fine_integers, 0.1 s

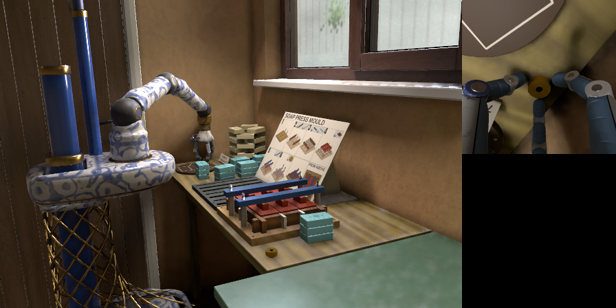R 484 451 5, -1 5 -100, -1 100 5, 41, tips 0 -28 146, 24 14 146, -25 14 146. Base. Camera -87 -1509 468, 33 92 -21, 94 -35 -4
48414,45138,456,207,-31343,-725,4068,0,-2817,14637,2443,1431,14625,-2465,1439,14636,0,0,0

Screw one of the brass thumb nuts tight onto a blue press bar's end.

48435,45153,5,207,-31356,-751,4093,0,-2841,14644,2465,1454,14603,-2467,1448,14611,-4,13,0
